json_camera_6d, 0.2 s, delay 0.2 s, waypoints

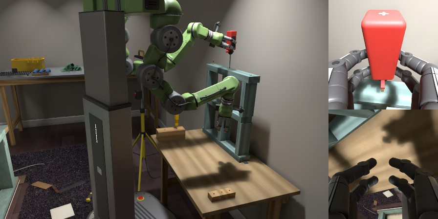R 309 98 1355, -6 87 49, -17 48 -86, 20, tips 19 -19 147, 18 18 147, -18 18 146, -18 -18 146. L 388 -377 1476, 88 20 43, 37 28 -88, 35, tips 19 25 146, 18 -26 146, -18 -26 146, -18 25 146. Base. Camera 743, 1 -95 -31
{"right": {"position": [0.309, 0.098, 1.355], "rotation": [0.983, 0.137, -0.121, -0.173, 0.479, -0.860], "gripper": 0.020, "thumb": [0.019, -0.019, 0.147], "index": [0.018, 0.018, 0.147], "middle": [-0.018, 0.018, 0.146], "ring": [-0.018, -0.018, 0.146]}, "left": {"position": [0.388, -0.377, 1.476], "rotation": [0.303, -0.937, -0.175, 0.372, 0.285, -0.883], "gripper": 0.035, "thumb": [0.019, 0.025, 0.146], "index": [0.018, -0.026, 0.146], "middle": [-0.018, -0.026, 0.146], "ring": [-0.018, 0.025, 0.146]}, "base": [0.000, 0.000, 0.000]}

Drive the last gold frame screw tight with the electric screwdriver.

{"right": {"position": [0.310, 0.099, 1.356], "rotation": [0.984, 0.138, -0.113, -0.167, 0.482, -0.860], "gripper": 0.021, "thumb": [0.019, -0.018, 0.147], "index": [0.018, 0.018, 0.147], "middle": [-0.018, 0.018, 0.146], "ring": [-0.018, -0.018, 0.146]}, "left": {"position": [0.392, -0.383, 1.472], "rotation": [0.316, -0.935, -0.161, 0.404, 0.286, -0.869], "gripper": 0.021, "thumb": [0.018, -0.004, 0.133], "index": [0.018, 0.013, 0.127], "middle": [-0.018, 0.013, 0.126], "ring": [-0.018, -0.015, 0.125]}, "base": [-0.001, 0.000, 0.000]}
